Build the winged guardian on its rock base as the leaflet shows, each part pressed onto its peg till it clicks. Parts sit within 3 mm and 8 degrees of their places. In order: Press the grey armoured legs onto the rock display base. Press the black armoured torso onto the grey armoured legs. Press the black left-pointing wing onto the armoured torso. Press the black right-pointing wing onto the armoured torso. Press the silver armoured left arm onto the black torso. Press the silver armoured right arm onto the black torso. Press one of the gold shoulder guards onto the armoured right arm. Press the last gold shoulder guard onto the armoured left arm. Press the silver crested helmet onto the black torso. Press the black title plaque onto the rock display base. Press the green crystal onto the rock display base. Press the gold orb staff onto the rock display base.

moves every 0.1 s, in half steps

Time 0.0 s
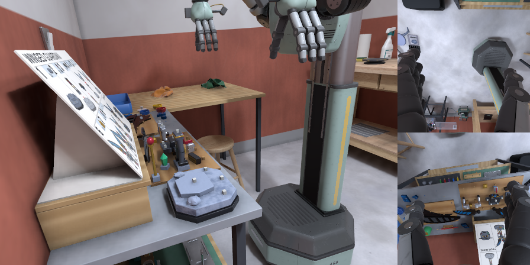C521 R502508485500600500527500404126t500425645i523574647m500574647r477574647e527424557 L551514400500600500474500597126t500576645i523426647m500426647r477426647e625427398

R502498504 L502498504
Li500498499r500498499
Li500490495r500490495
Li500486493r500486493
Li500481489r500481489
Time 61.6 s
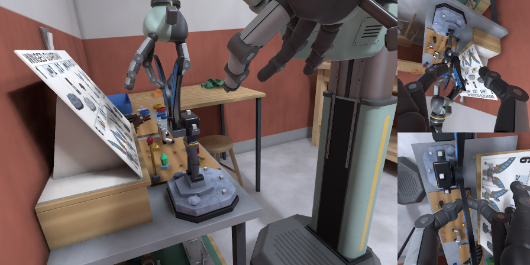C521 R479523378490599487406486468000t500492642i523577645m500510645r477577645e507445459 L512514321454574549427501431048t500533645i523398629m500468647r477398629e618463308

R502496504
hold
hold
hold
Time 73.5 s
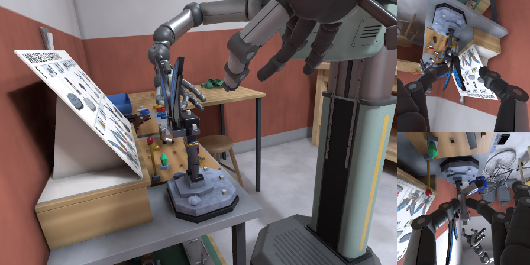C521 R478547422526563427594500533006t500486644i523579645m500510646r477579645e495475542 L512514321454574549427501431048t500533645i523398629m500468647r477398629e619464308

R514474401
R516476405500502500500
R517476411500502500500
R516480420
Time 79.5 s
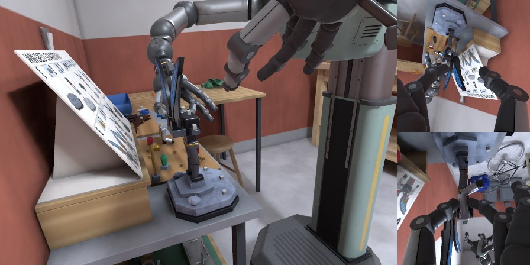C521 R483545388525563427595501532012t500483644i523579645m500513646r477579645e487477513 L512514321454574549427501431048t500533645i523398629m500468647r477398629e619463308

hold
Ri500507497m500503500r500507497
Ri500514492r500514492
Ri500517489m500503500r500517489
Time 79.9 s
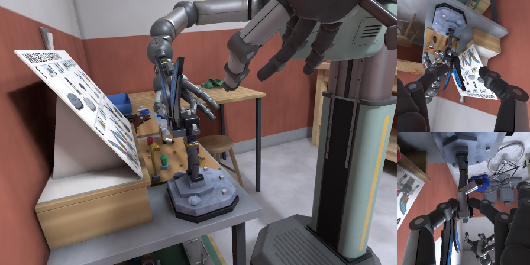C521 R483545388525563427595501532016t500482644i523588640m500515646r477588640e487477513 L512514321454574549427501431048t500533645i523398629m500468647r477398629e619463308

Ri500515489r500515489
Rt500499501i500511492r500511492
Ri500507495r500507495
R501496506
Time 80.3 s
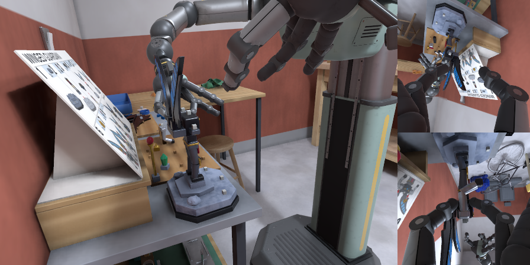C521 R483545388525563427595501532018t500481645i523602630m500517646r477602630e487477513 L512514321454574549427501431048t500533645i523398629m500468647r477398629e619463308

R498492510i500501499r500501499
R497486517
R497480521
R499476518497506499500i500502498r500502498
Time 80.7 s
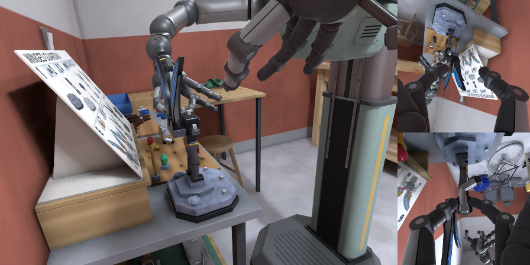C521 R482542391524563426595501532018t500481645i523601631m500517646r477601631e487476516 L512514321454574549427501431048t500533645i523398629m500468647r477398629e619463308

R503472512496516500500
R510472502496524500500
R515470493495528498500
R519468485495532498500
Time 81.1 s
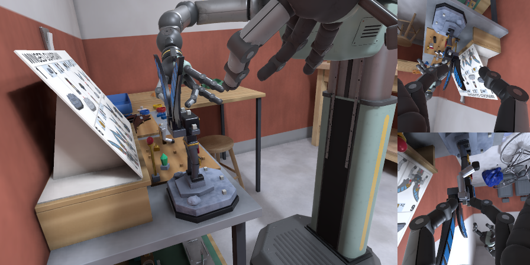C521 R484536391511560421599501514018t500481645i523601631m500517646r477601631e488476522 L512514321454574549427501431048t500533645i523398629m500468647r477398629e619463308

R523470478493530499500e499498498 Le494496501
R524474476493522499500
R524478476497514499500
R519488478499508498500
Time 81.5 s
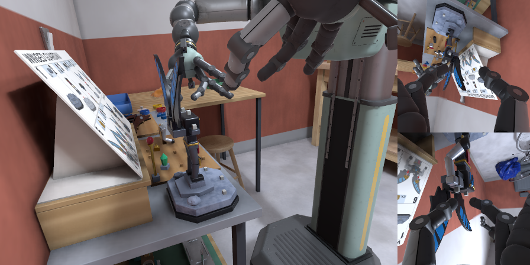C521 R489531385499558418600500499018t500481645i523601631m500517646r477601631e488475520 L512514321454574549427501431048t500533645i523398629m500468647r477398629e619463308

R515498480
R510506489498500501500
R505508498
R502506504
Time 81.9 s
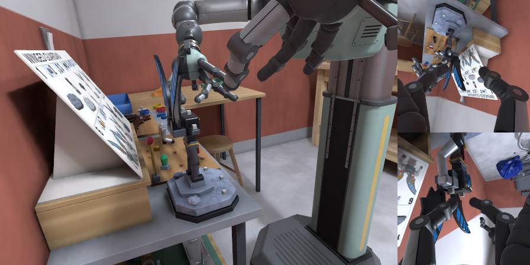C521 R490532383499557418600500498018t500481645i523601631m500517646r477601631e487477517 L512514321454574549427501431048t500533645i523398629m500468647r477398629e619463308

hold
R502498504
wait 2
R502504504
R502510504
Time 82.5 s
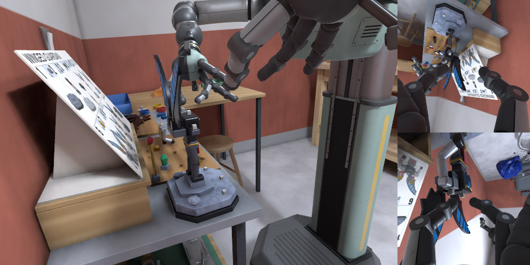C521 R491533383499557418600500498018t500481645i523601631m500517646r477601631e487477517 L512514321454574549427501431048t500533645i523398629m500468647r477398629e619463308

R502516504
R503520503
R503526503
R504534505
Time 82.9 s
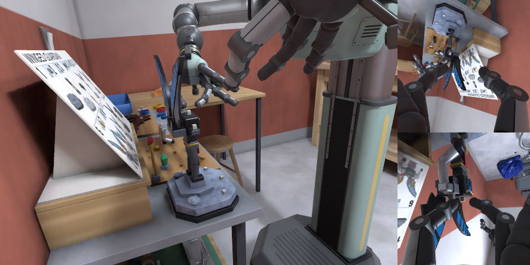C521 R490535382498556417600501498017t500482645i523601631m500517646r477601631e487479517 L513514322454574549427500431048t500533645i523398629m500468647r477398629e619463308

R504536505
R504536505
R505526506t500498501
R505514506
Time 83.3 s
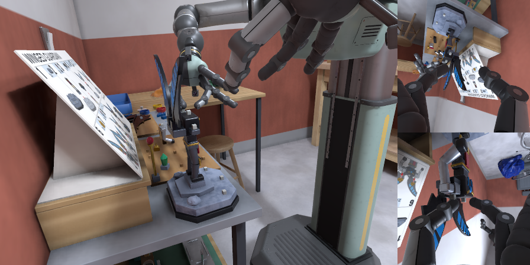C521 R490535382497555417600502498016t500483644i523601631m500517646r477601631e487480517 L513514322454574549427500431048t500533645i523398629m500468647r477398629e618463308

R505502506e498486496
R505488506t500497502
R505486506
hold
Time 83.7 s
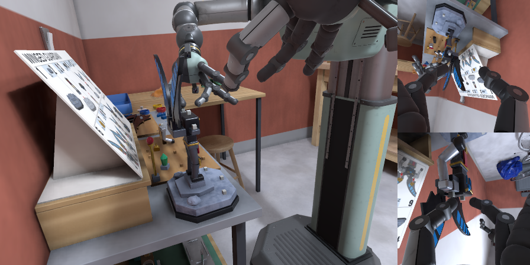C521 R490534383498557418600500498019t500480645i523601631m500517646r477601631e487477517 L512514321454574549427501431048t500533645i523398629m500468647r477398629e619463308

Rt500501500
hold
Rt500500499m500501500 Lm500501500
R502494504t500496499m500505500 L503500507t500496500m500505500
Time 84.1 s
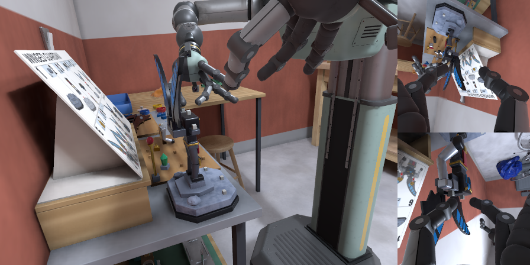C521 R491533383499557418600500498019t500480645i523601631m500517646r477601631e487477517 L512514321454574549427501431047t500533645i523398629m500468647r477398629e619463308

R501488508t500493499m500508500 L504502514t500493500m500508500
R501476517t500490500m500511501 L508506527t500490500m500510500
R501468526t500489500m500511500 L513510538t500494499i500501501m500510498r500501501
R499460540502500499500t500488500m500512500 L516514554501502502500t500501500i500499500m500501500r500499500
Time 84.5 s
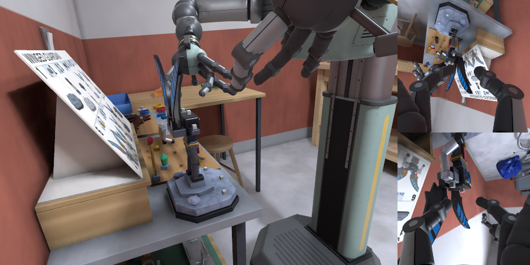C521 R490528387499557418600500498041t500470645i523601631m500529647r477601631e488475520 L514516327454574549427500432028t500526644i523398629m500479646r477398629e621465308

R494458553t500490500m500509500 L517520567501504502500t500499500m500501500
R487460572504500500500 L519526579501504502500t500497501m500501501
R482462587506498499500e526466572 L515530592501506502500
R478464596509498500500e531468574 L512534600503506501500t500496500m500501500
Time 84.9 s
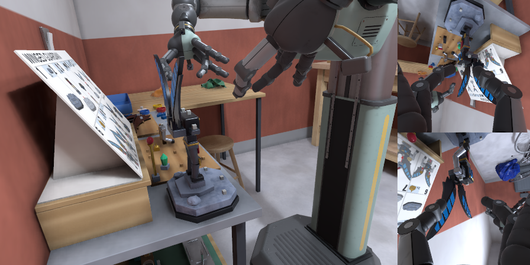C521 R487520403499560420600500499056t500463645i523601631m500536647r477601631e492469534 L517522345455573551425500434026t500524645i523399630m500480647r477398630e625469308

R474468602509498500500e537480576 L510536605503506501500t500487496i500501500m500521492r500501501
R472472603508498499500e540486574 L504538606503506501500t500499500i500498498m500499500r500498498
R470474604508498499500 L497538605503506501500t500501501i500497497m500495502r500498498
R470476604509498500500 L490540603503506501500i500496496m500490503e447482495
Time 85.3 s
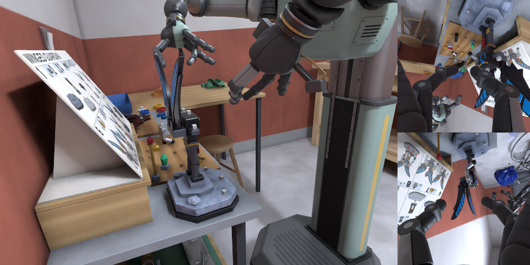C521 R480514425500565424600500500056t500462645i523601631m500536647r477601631e501465551 L516531368457573554422501437020t500520644i523400632m500482646r477399630e621469308

R472478603511498500500 L485540601503506503500i500496496e434480499
R470478604511500500500 L480540601503506503500i500497498e417482505
R470482604511500500500 L474540597e402488512
R469482602509498500500 L466540595501504502500e393492516
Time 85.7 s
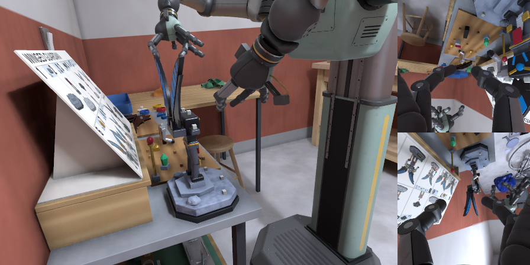C521 R473510448500571429600500500056t500462645i523601631m500536647r477601631e510464563 L511540389459571557420501440024t500521645i523398630m500480646r477399631e604465308

R470482604511498500500 L460542595502506504500e385500523
R468484604511498500500 L452542592503506503500e380506535
R471484601511498500500 L449540587503506501500
R470484599511500500500 L443538583502506504500
